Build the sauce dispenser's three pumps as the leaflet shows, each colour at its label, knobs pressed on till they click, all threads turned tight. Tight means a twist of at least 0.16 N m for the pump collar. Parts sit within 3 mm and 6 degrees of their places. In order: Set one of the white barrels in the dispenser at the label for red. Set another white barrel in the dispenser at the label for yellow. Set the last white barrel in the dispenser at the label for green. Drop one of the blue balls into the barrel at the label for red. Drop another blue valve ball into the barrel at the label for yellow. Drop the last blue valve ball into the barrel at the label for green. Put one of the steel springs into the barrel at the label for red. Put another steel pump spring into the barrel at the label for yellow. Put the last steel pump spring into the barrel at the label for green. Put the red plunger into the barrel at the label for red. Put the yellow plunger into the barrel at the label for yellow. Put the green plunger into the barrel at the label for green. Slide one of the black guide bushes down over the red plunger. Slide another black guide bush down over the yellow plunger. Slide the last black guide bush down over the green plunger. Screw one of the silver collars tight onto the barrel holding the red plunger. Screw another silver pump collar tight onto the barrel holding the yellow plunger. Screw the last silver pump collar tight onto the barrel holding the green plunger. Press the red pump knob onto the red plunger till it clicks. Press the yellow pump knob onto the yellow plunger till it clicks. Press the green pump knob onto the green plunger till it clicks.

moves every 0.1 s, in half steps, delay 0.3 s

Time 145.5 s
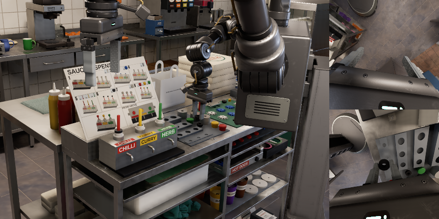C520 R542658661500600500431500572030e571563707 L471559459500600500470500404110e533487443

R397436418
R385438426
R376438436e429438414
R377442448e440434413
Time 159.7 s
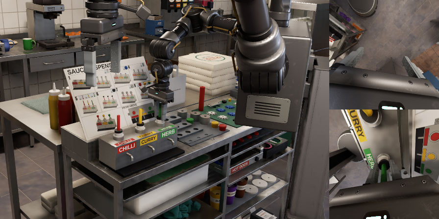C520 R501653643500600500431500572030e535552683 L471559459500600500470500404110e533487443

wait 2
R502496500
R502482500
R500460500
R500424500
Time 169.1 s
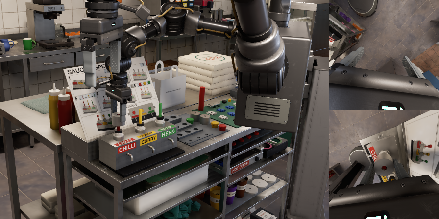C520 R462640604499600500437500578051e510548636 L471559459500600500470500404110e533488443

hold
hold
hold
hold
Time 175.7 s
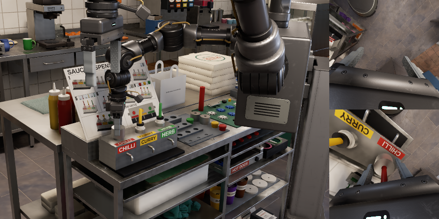C520 R461653605501600500500500400062e509564636 L471559459500600500470500404110e533488444

R498498500500392500500
R500498500500376500500
R500500500500374500500
R502500500500372500500e501464490
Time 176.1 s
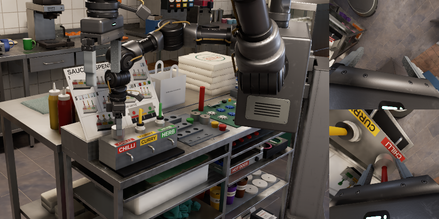C520 R461653605501600500527500404062e509562635 L471559459500600500470500404110e533488444

R502500500500372500500e500474492
R502498500500372500500e500486498
R500500500500372500500e500494500
R500502500500372500500e500496500
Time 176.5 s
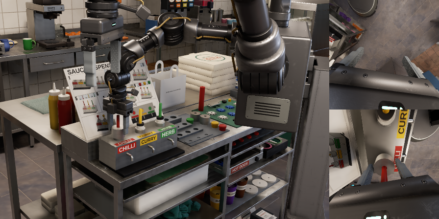C520 R461653605501600500590500457062e509556633 L471559459500600500470500404110e533488443

R498500500500370500500e500498500
R500498500500372500500e500502506
R500500500500370500500e500502506
R500500500500372500500e500500506
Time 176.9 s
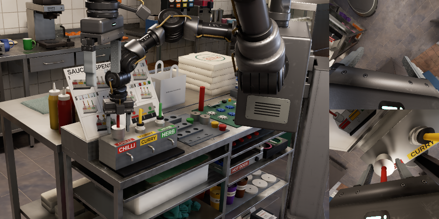C520 R461653605500600501591500541062e509554632 L471559459500600500470500404110e533488443

R500500500500370500500
R500498500500372500500e500494498
R500498500500372500500e500502506
R500500500500372500500e500504506
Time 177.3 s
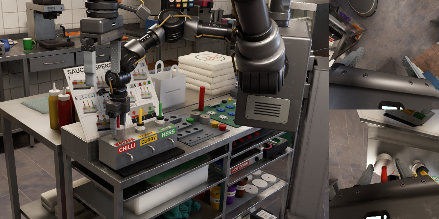C520 R461653605500600500528500596062e509554632 L471559459500600500470500404110e533488443

R500500502500372500500e500500506
R502500500500388500500
R502500500500422500500e500500500
R500500500500456500485
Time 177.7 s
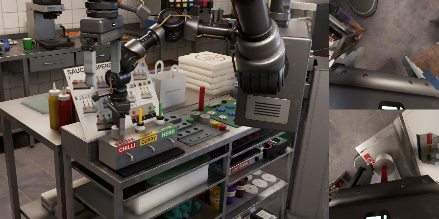C520 R461653604499600500445500584062e509553633 L471559459500600500471500404110e533488443

R500500500500482500500
hold
hold
R500500500500516500500
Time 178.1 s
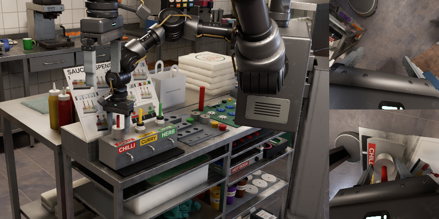C520 R462653605500600500408500540061e509553633 L471559459500600500470500404110e533488443

R500500500500546500494
R500500500500578500500
R500500500500604500500
R500500500500616500500
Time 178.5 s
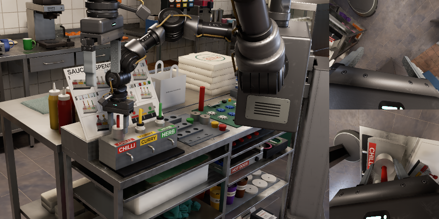C520 R461653605500600500408500540051e509553632 L471559459500600500470500404110e533488443

R500500500500620500500
R500500500500622500500
R500500502500624500500e501520504
R500500502500624500500e500510502
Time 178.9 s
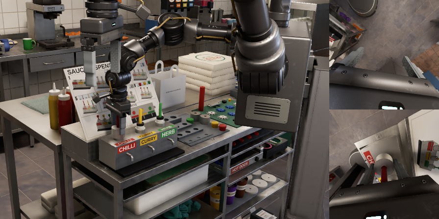C520 R461653605500600500450500586051e509558634 L471559459500600500470500404110e533488443

R500500502500624500500e498504500
R500500502500624500500e500500498
R500500502500622500500e500500498
R500500502500622500500e500498498
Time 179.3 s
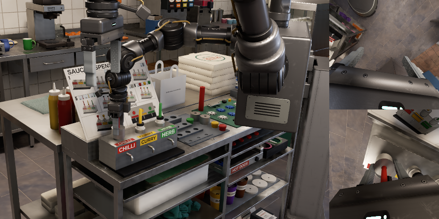C520 R461654605500600500529500596051e509562635 L471559459500600500470500404110e533488444

R500500502500624500500e498500500
R500500502500624500500e498500500
R500500502500622500500e498500500
R500500502500624500500e502502500
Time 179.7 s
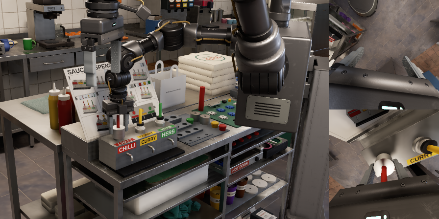C520 R461654605500600500590500543051e509562635 L471559459500600500470500404110e533488443

R500500502500624500500e502500500
R500500502500622500500e502498500
R500500502500622500500e498500501
R500500502500624500500e500502502
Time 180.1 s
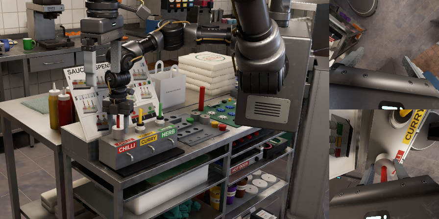C520 R461654605500600500593500462051e509563635 L471559459500600500470500404110e533488443

R500500502500624500500e500502502
R500500502500606500500e502496500
R500500502500574500500
R500500502500542500500
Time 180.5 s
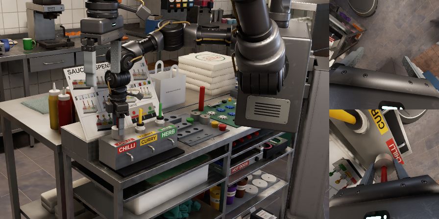C520 R461654605500600500534500406051e509563635 L471559459500600500470500404110e533488443

hold
hold
hold
R500500500500500500511
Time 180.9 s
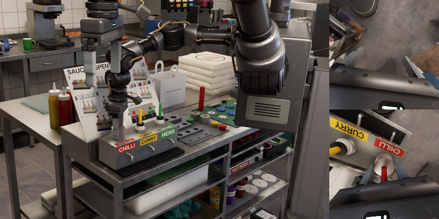C520 R461654605500600500481500402051e509563636 L471559459500600500470500404110e533488444

hold
hold
hold
hold
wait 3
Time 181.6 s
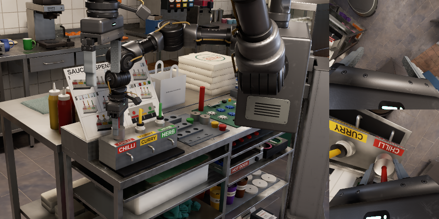C520 R461654605500600500478500402051e509563635 L471559459500600500470500404110e533488444

R502500500500484500500
R502500500500454500500
R500498500500422500500
R500498500500398500500
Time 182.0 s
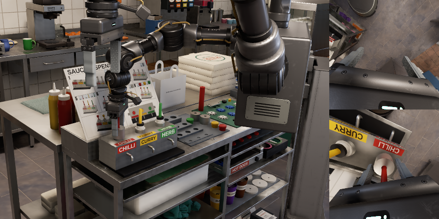C520 R461654605500600500479500402062e509563635 L471559459500600500470500404110e533488444

R500500500500384500500e499470487
R500500502500378500500
R502500500500378500500
R500498500500378500500
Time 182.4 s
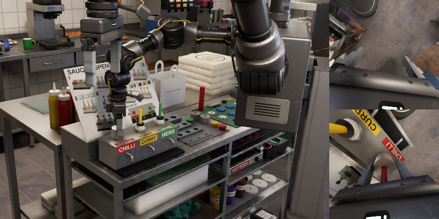C520 R461654605500600500533500406062e509561635 L471559459500600500470500404110e533488444

R502500500500378500500e500486494
R500500502500376500500e500490500
R500500500500378500500e500496500
R500500500500376500500e500500500
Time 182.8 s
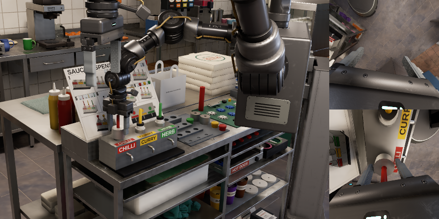C520 R461654605500600500592500460062e509555632 L471559459500600500471500404110e533488444

R500498500500376500500e500500506
R500500500500378500500e500504508
R500500500500378500500
R500500500500378500500e500496500
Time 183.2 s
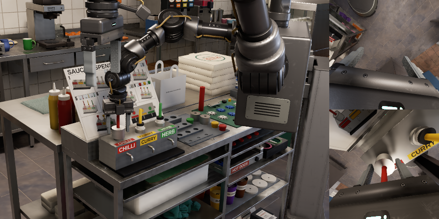C520 R461654605500600501591500541062e509554632 L471559459500600500470500404110e533488443

R500500500500376500500e500498506
R500500500500378500500e500502506
R500500500500376500500e500500506
R500500500500378500500e500498500
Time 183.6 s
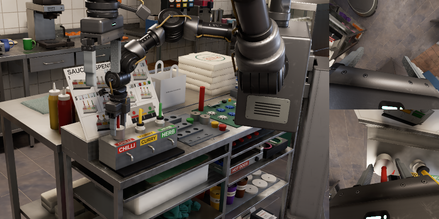C520 R461654605500600500531500595062e509554632 L471559459500600500470500404110e533488443

R502500500500378500500e500500500
R502500500500378500500e500500500
R502500500500394500500
R500500500500424500500e500498500
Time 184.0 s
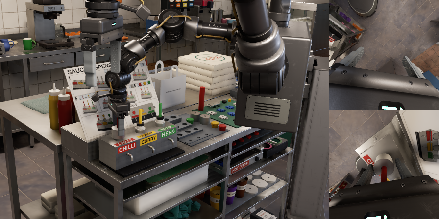C520 R461654605500600500451500587062e509554632 L471559459500600500471500404110e533488443

R500498500500458500485
R500500500500484500500
hold
R500500500
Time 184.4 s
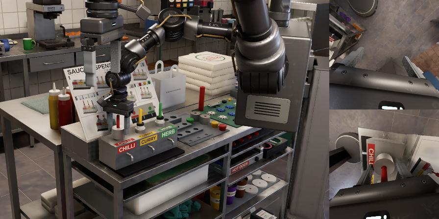C520 R461654605500600500409500541062e509553632 L471559459500600500470500404110e533488443

hold
hold
R500500500500516500495
R500500500500544500500
R500500500500578500500
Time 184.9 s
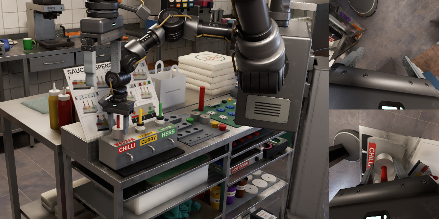C520 R461654605500600500407500537051e509553632 L471559459500600500470500404110e533488443

R500500500500604500500
R500500500500616500500
R500500500500622502500
R500500500500624502500
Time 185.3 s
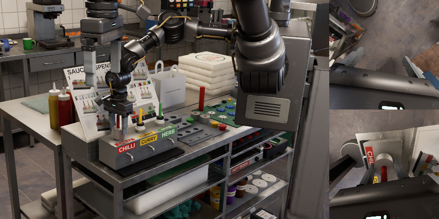C520 R462654605500600500426500567051e509555633 L471559459500600500470500404110e533488443

R500500502500624500500e501520504
R500500502500622500500
R500500502500622500500e498508500
R500500502500624500500e499500498
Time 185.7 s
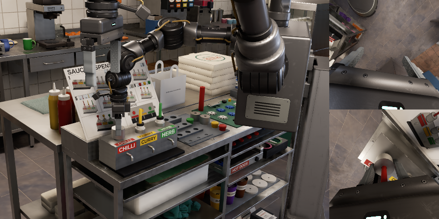C520 R462654605500600500499500600051e509561635 L471559459500600500470500404110e533488443

R500500502500622500500e501492496
R500500502500624500500e499498498
R500500502500624500500e502498499
R500500502500624500500e498502500
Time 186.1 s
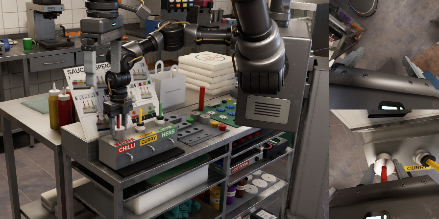C520 R462654605500600500573500569051e509563635 L471559459500600500471500404110e533488443

R500500502500622500500e498502500
R500500502500622500500e498502500
R500500502500622500500e500494498
R500500502500624500500e498498500
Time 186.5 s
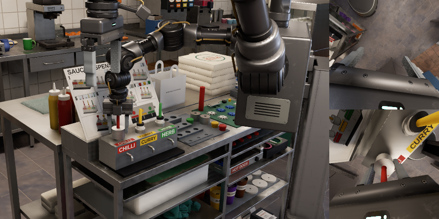C520 R461654604500600500600500493051e509563635 L471559459500600500470500404110e533488443

R500500502500624500500e502498500
R500500502500624500500e500502502
R500500502500622500500e500504502
R500500502500604500500e498502501
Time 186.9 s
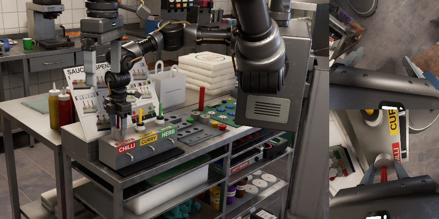C520 R461654605501600500562500421051e509563635 L471559459500600500470500404110e533488443

R500500502500576500500
R500500500500542500500
hold
hold
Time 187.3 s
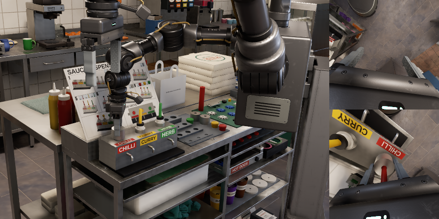C520 R461654605500600500491500400051e509564635 L471559459500600500470500404110e533488443

hold
R500500500500500500511
hold
hold
hold
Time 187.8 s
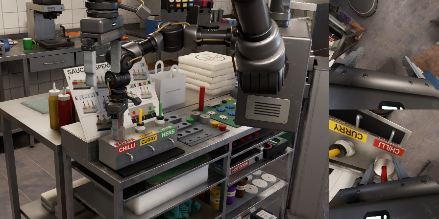C520 R461654605500600500479500402051e509564635 L471559459500600500470500404110e533488443

R502500500500484500500
R502500500500454500500
R502498500500422500500e497474495
R500498500500398500500
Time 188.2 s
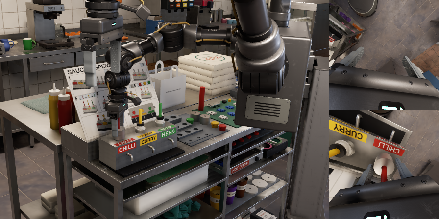C520 R461654605500600500479500402062e509564635 L471559459500600500470500404110e533488443

R500498500500384500500
R500500500500378500500
R500500500500376500500
R500500502500378500500
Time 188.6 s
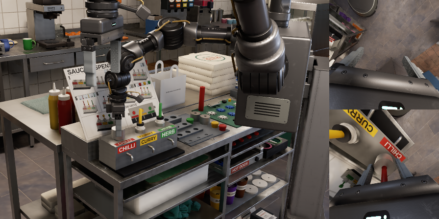C520 R461654605501600500524500403062e509560634 L471559459500600500470500404110e533488443

R500500502500378500500e500482494
R502498500500378502500e501494502
R500498498500376500500e500498500
R500500500500376500500e500502500
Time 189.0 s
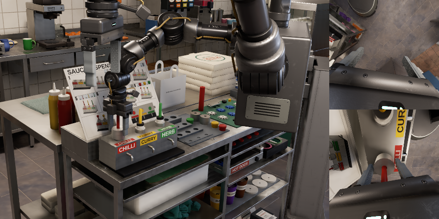C520 R461655605501600500588500452062e509556632 L471559459500600500470500404110e533488443

R500500502500376500500e500500500
R502502500500378500500e500498506
R500500500500378500500e500496500
R500498500500378500500e500498500
